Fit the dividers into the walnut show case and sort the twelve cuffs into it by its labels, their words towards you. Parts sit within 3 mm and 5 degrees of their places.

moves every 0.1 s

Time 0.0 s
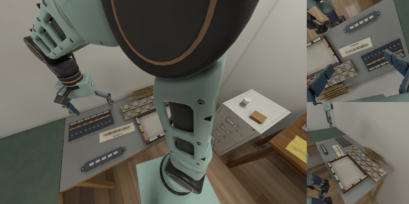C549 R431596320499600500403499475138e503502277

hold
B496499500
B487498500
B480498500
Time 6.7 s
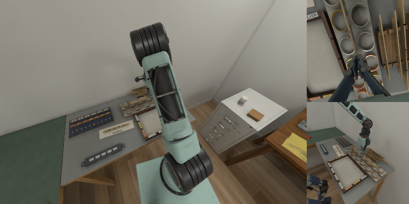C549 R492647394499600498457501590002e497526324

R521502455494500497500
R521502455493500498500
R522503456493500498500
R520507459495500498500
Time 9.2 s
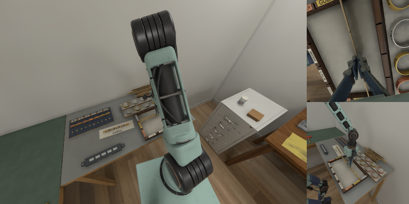C549 R507659364506599488458513590002e499521319

hold
R499501501501500500500
R499502500504500502500
R500503499507500504500
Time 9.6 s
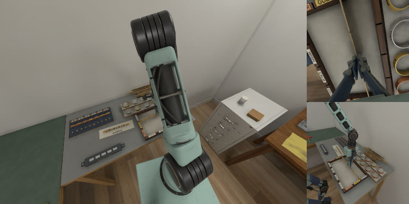C549 R507660364505599491457510590002e499520318

R501504498508500504500
R501504497507500504500
R501503498504500502500
hold
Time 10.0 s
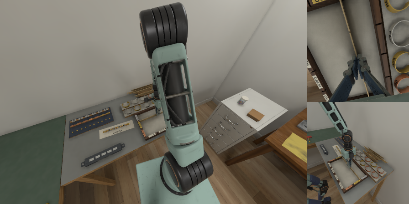C549 R507661364500600502457498590002e504517316

hold
R501501499499500500510
R501501499499500500503
R500500499
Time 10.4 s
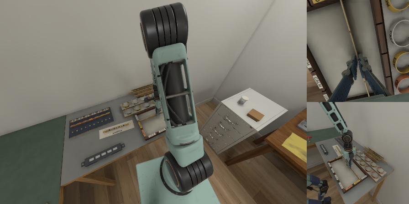C549 R507661363500600501457499590007e504517316

R499490501
R499479503
R496470511501500500500
R491468521502500501500
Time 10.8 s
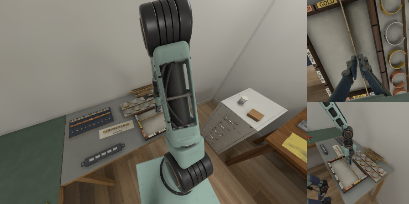C549 R506653366500600502457498590008e504514311

R485475533502500501500
R482486541502500501500
R480494546502500501500
R480499546503500501500
